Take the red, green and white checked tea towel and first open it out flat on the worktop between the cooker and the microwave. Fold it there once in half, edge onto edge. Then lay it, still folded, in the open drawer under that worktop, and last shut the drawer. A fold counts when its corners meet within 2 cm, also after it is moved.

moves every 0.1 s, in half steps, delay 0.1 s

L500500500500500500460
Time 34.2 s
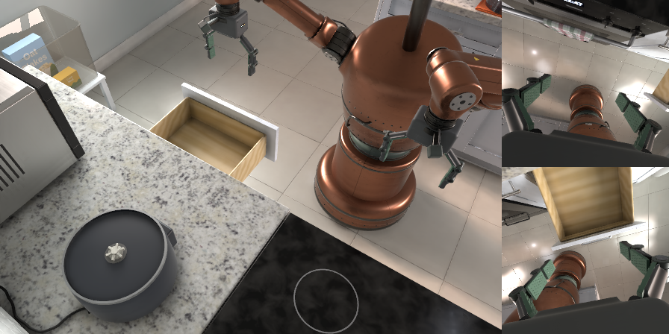C552 R481686493500600500417500556138e500660571 L596692395500600500417500556138e679649420

L500504500498498501460
L497512500497494500460
R501498502 L493526498493486501460
L487542498490478501460
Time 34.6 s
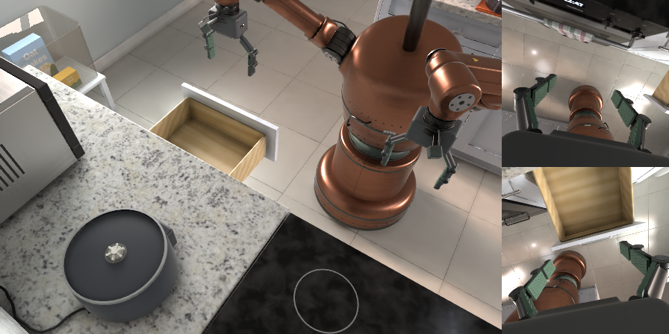C552 R481686493500600500417500556138e500660571 L596693395500600499416500554118e679649420

L482558497486470502460
L479570497483464501460
L478578495481460503460
L476580494480458504460
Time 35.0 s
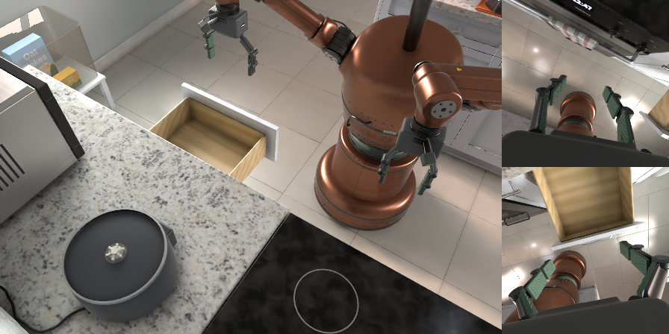C552 R481686493500600500417500556138e500660571 L592704394501599490407504537081e679650420

L476582494480458504463e484514487
L476580494480458504500
L476580494480458504500
L476580494479458503500
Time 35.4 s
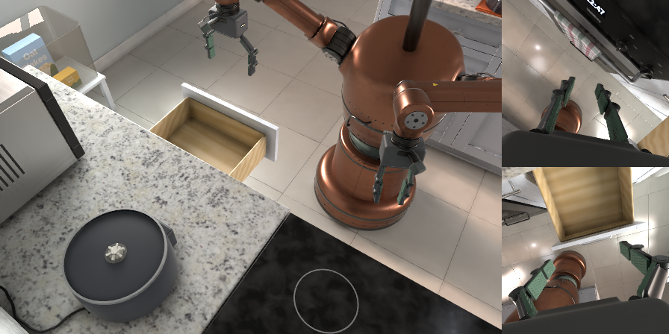C552 R481686493500600500417500556138e500660571 L588718393503598478401506511045e676652418

L476580497479458503500
L476580497480458504500
L478584495479460503500e436506502
L476584494477462504500e426508505
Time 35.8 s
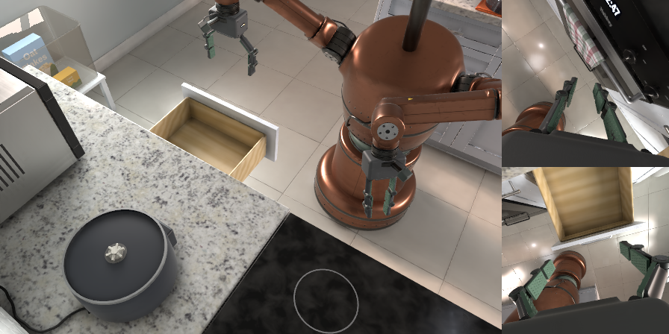C552 R481686493500600500417500556138e500660571 L584733392509594467401504484040e667653417

L478590493473464499500e414514507
L477598491469468498500e403526507
L477610488466474495500e390536510
L477616488461480491500
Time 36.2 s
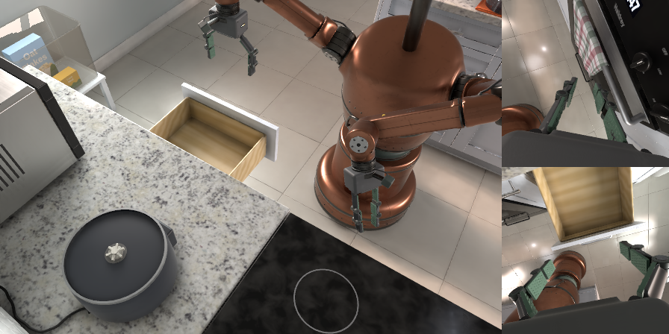C552 R481686493500600500417500556138e500660571 L579750390519587455407501463040e652656418

L478620487460482490500
L478622487458484488500
Re500500500 L478624487460484487500e361600532
L477624488457484487500e367622535
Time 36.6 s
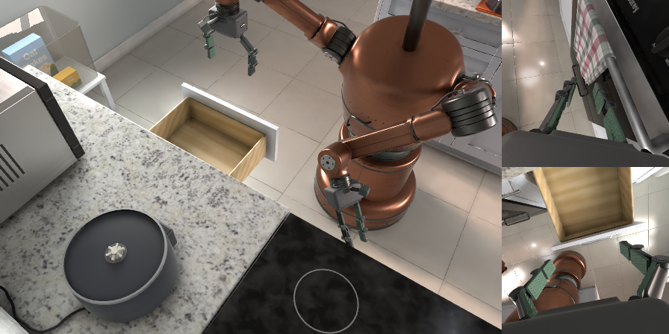C552 R481686493500600500417500556138e500660571 L575771388531572438412497453040e629667421

L477622488457484487500e385654525
L478624487457484487500
L481616487460486487500
L481604490464488489500
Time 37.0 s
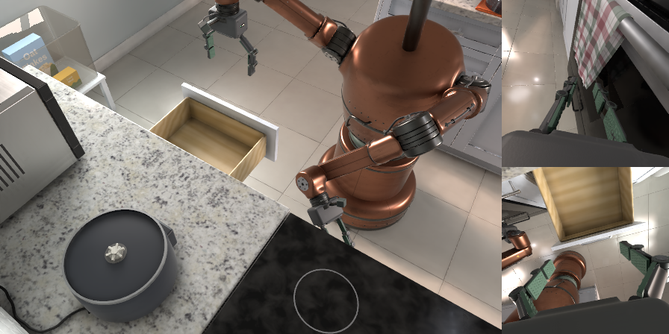C552 R481686493500600500417500556138e500660571 L571793386544552427417492445040e608692426

L485582495471492491500
L489558496479494494500
L495532497
L499514498494498500500
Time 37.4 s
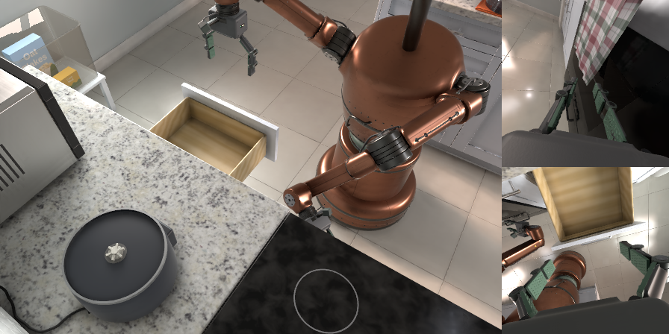C552 R481686493500600500417500556138e500660571 L569808385551536422420487442040e597717434

hold
hold
hold
L505498496
L508500491
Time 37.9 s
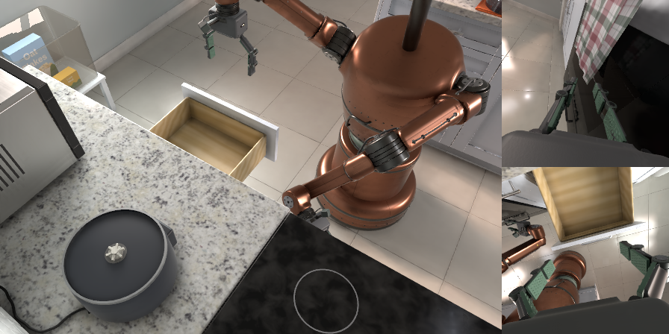C552 R481686493500600500417500556138e500660571 L569809385552535422420486441040e597721435

L517502483
L526504475e522504468
L534506469e529502460
L537506463e532500460
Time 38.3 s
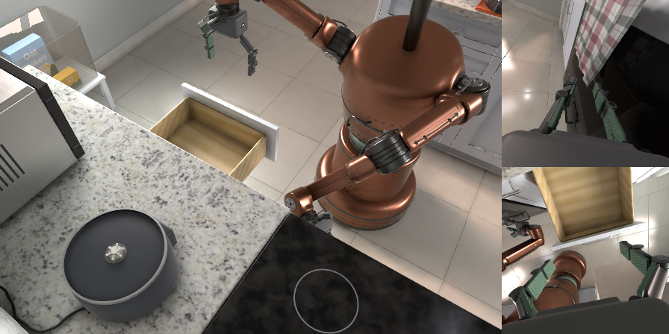C552 R481686493500600500417500556138e500660571 L571809382551535422420486441040e598721433

L540506461e533502459
L540506461e539506456
L538506462e537508460
L532506467e535510464
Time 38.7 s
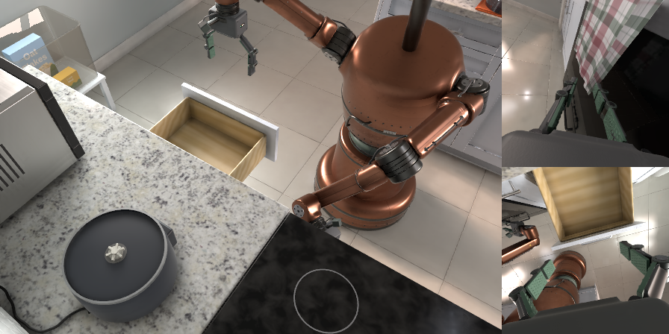C552 R481686493500600500417500556138e500660571 L578810375551535422420486441040e605721425

L525502476e531512471
L517502486e525512476
L511502491e515510487
hold
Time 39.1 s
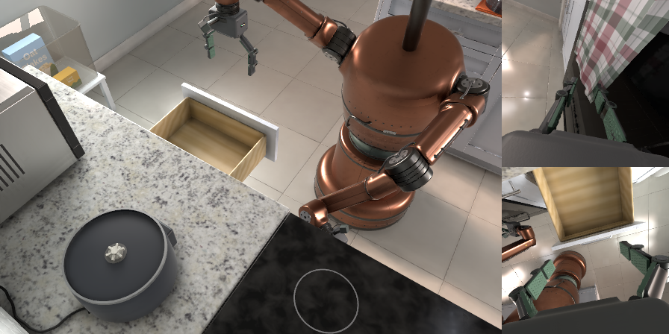C552 R481686493500600500417500556138e500660571 L582811370552535422420486441040e610723419

L502498499
hold
hold
hold
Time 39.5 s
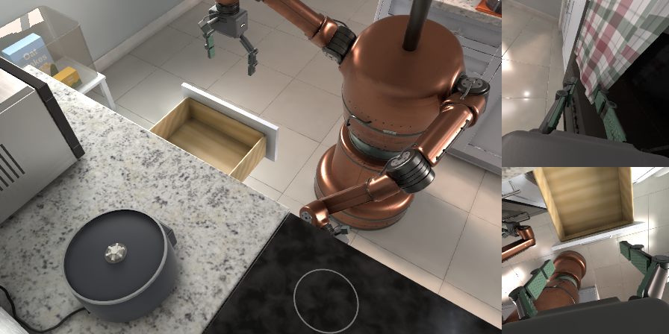C552 R481686493500600500417500556138e500660571 L583811370551535422420486441040e611724419

L501498502500500500460
hold
hold
hold
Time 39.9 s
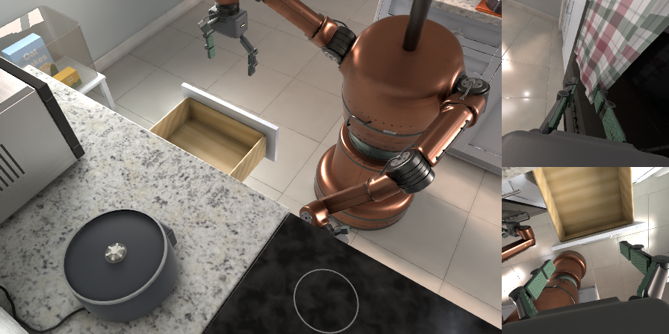C552 R481686493500600500417500556138e500660571 L583811370551535422420486441033e611724419

hold
hold
hold
hold
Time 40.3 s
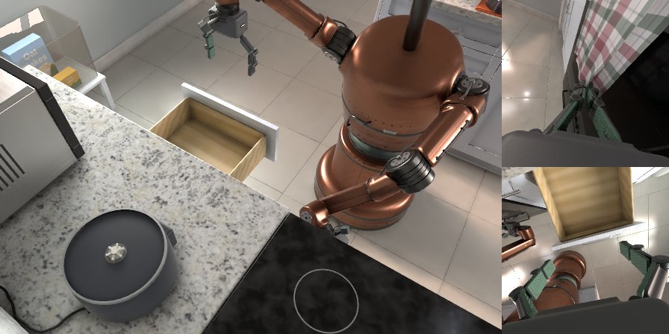C552 R481686493500600500417500556138e500660571 L583811370551535422420486441002e611724419

hold
hold
hold
hold
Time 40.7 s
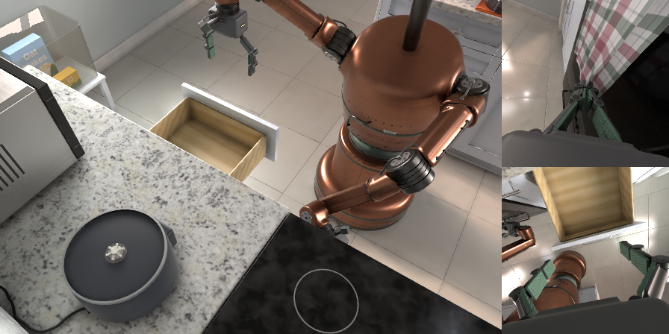C552 R481686493500600500417500556138e500660571 L583811370551535422420486441002e611724419

R502500499500500500460 L503494503502504499500
R502500499500500500460 L506486508505508496500
R503498500500500500460 L512474514511514491500
R501498502500500500460 L517462520517520489500
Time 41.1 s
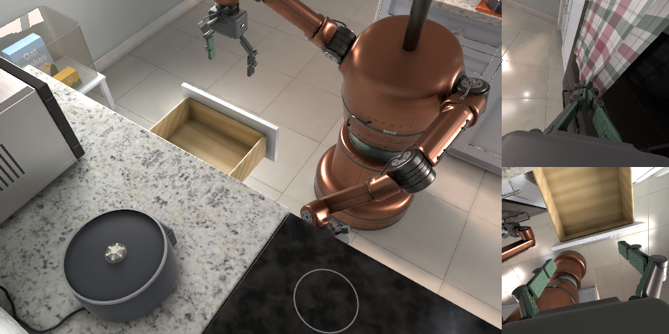C552 R481686493500600500417500556130e500660571 L583811371550535421419488443002e612722418

R501498502500500500460 L522452529521526485500
R501498502500500500460 L526444533524530482500
R501498502500500500460 L528440536526532481500e540404479
R501498502500500500460 L528438536526532481500e544402484
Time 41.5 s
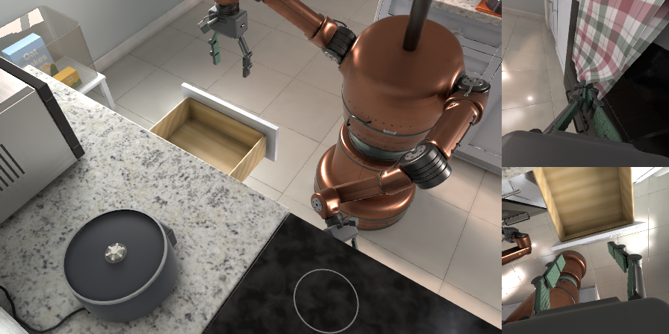C552 R481686493500600500417500556095e500660571 L587803375541541418410501456002e617709413

R500500500500500500464 L527436535526532481500
L526434530524532479500e564424480
L522428523522534479500e579432475
L519422516519536479500
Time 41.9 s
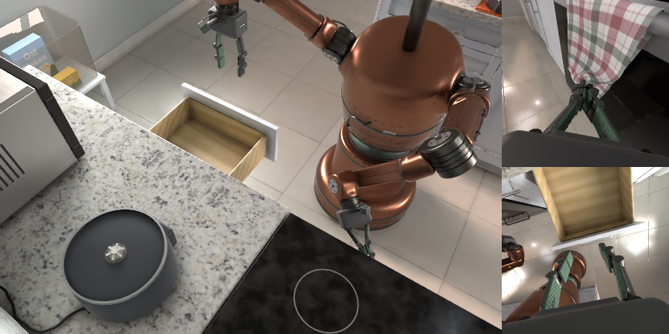C552 R481686493500600500417500556059e500660571 L591792381529550418404517476002e627692410

L515414508514538480500
L514410504513538478500
L511408501513538478500
L510406499512538477500e593432502
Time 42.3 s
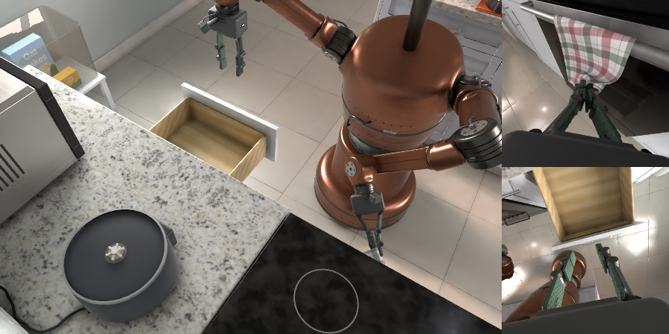C552 R481686493500600500417500556050e500660571 L594777383516555418405530501002e641679408

L510406499512540480500e609446499
L512406498512540480500
L510406497512540480500
R502498499498500501500 L509404498510538478500
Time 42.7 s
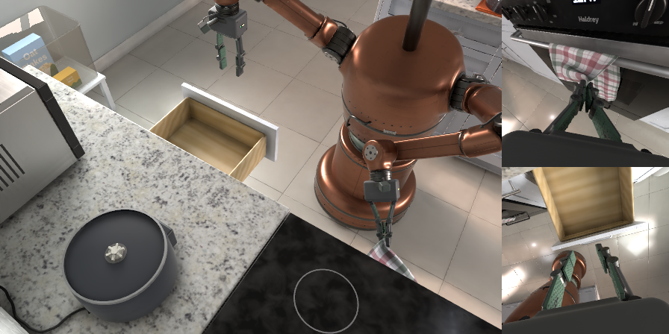C552 R481686493500600500417500556050e500660571 L596761383504560420413541527002e660668408

R505498496497498503500 L504400499507538478500e602470515
R505500488493494504500 L497396497506538479500e595478516
R509502477488490505500e490514503 L489388493502536480500e576476522
R514502467484486506500 L479380491496536483500
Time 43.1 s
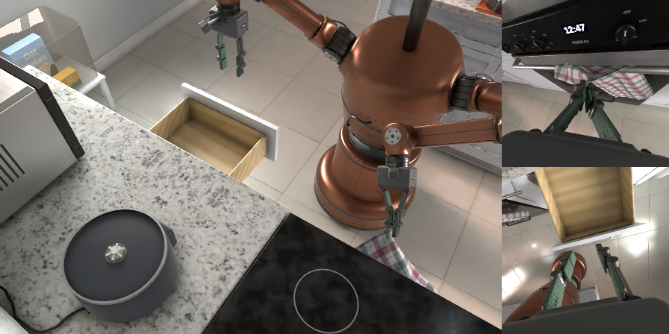C552 R482686492499600498416500555050e500661571 L597743383494565424428549548002e679661411

R516504460480482507500 L469374492490534482500e542480519
R518504453478480508500e488522508 L465372490489534483500e533486517
R518504450475478508500 L464370489489532483500e524484516
R517504449474478509500 L463368487489532483500e518490511
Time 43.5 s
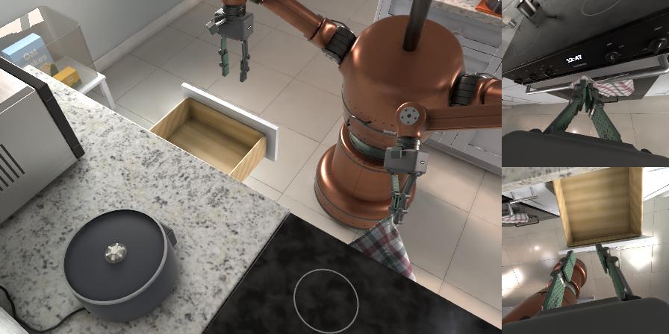C552 R484687485496599487411502546050e498663572 L592722381484564424445558560002e688657415

R518502450474478509500 L464366489487532482500e512492508
R520502449474478509500e489524509 L464368489487534482500e506502500
R521504448475478508500 L464370489487534485500
R518504450475480508500 L462370490487534485500e494496502
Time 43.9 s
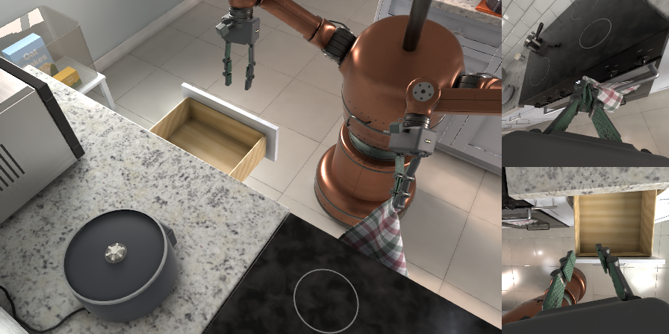C552 R487687476493596471406503533050e496667574 L586698379476561424465567565002e690656416

R518504450475480508500 L462368490487532485500e487492503
R519502452474478509500 L462368490487532485500e480486507
R520504449472478508500 L459372493487532485500e478478514
R521504448473478505500 L455374496485532486500e467482510
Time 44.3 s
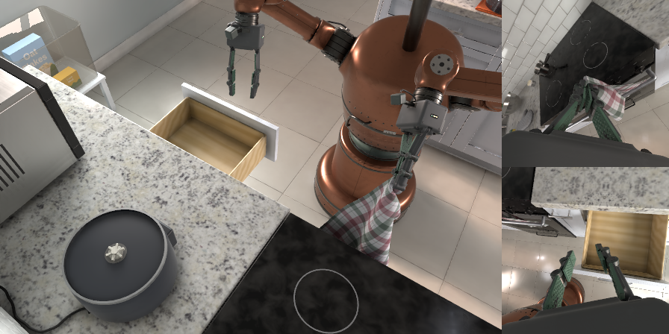C552 R491688467493590457402502520050e495670575 L579675377467559426485574566002e688654417

R521502448471478503500 L448374507482532489500e457486505
R523504444472476501500 L442380512481530493500e451484507
R522504442470476499500 L435384519480528496500e449476517
R523504441469476498500 L430386526477526498500e447472524
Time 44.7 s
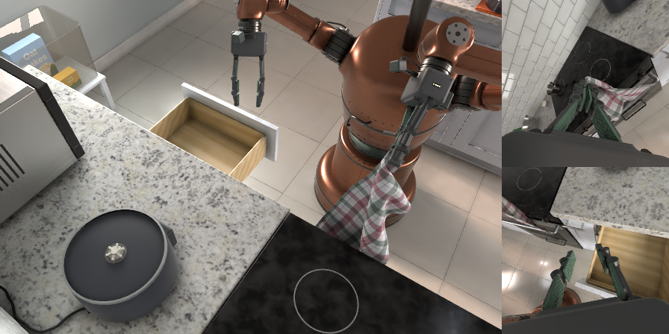C552 R495689457497581441400501506050e494673578 L570653377457555429503580560002e681651419

R523504441468476496500 L427386528477526498500e442470528
R524504442469474495500 L427386528477526498500e437480522
R524504442469474495500 L428386527477526498500e429488519
R524502442469474495500 L428386527477526498500e429488524
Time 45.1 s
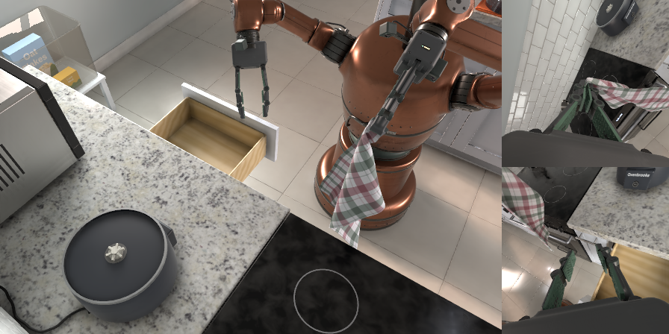C552 R499690447509569428400503491050e493675578 L557633382447548430514586549002e670646424

R523504441469476495500 L428388527477526498500e428482535
R523504441471476496500 L428388527479526500500e430478547
R523502446472478498500 L437396528479524500500
R519502455475482498500 L444410524482522500500
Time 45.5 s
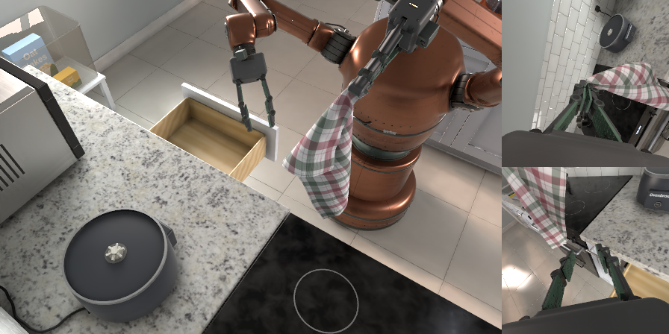C552 R503690436522554419403503475050e492677576 L544613386437541434522591535002e656642430

R513502466480486496500 L459432517484516500500
R510500478487490498500 L471452512490510501500
R508500488 L487474506494506502500
R506498495497498500500
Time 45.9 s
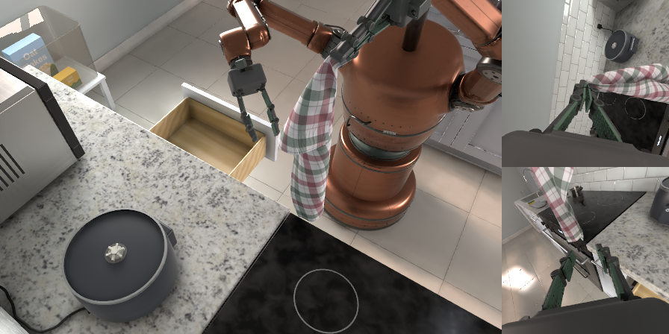C552 R505691429531543416406501465050e490679573 L536600390430535438526594524002e645640438

R502500499 L502496499
hold
hold
hold
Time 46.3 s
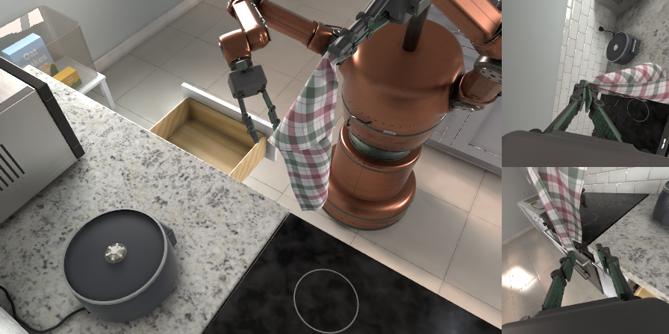C552 R506691429532542415406500465050e490679572 L535598390429534439526594523002e645640438

hold
hold
hold
hold
